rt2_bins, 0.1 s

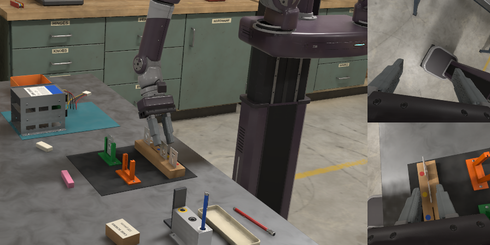R 156 -572 925, 57 5 -82, 10 -100 1, 30. L 421 24 1141, -5 -31 -95, -92 -35 16, 94. Camera 1554 -1210 1592, -83 41 -37, 42 91 8

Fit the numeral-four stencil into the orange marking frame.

0 128 128 128 128 128 128 173 128 128 128 128 128 128 0
